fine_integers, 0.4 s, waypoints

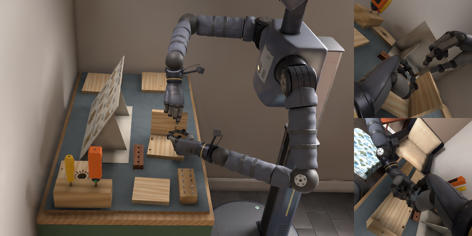R 460 101 191, 0 -1 -100, 0 100 -1, 9, tips 15 30 124, 16 63 125, 6 44 74, -10 40 66, -21 39 60. L 462 94 127, 34 -94 0, -94 -34 0, 0, tips 18 -39 106, 19 -57 108, 6 -45 63, -10 -43 56, -22 -41 51. Base. Camera 641 1447 1093, -11 -83 -55, -99 8 8
45987,10076,19125,-17,-31407,143,888,1495,2974,12433,1567,6338,12512,593,4386,7414,-1023,4006,6623,-2121,3860,5963,46208,9399,12727,14667,-10210,14588,0,1802,-3901,10591,1867,-5689,10775,634,-4470,6287,-976,-4281,5644,-2212,-4136,5112,0,0,0

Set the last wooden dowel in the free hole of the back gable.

46132,9956,15504,1,-31628,-226,912,1493,2976,12437,1550,6387,12515,586,4380,7399,-1031,4019,6621,-2087,3856,5941,46207,9305,12759,14673,-10238,14585,1,1862,-4397,10346,1949,-5216,10541,631,-4445,6355,-1070,-4278,5713,-2151,-4139,5161,-4,0,-3
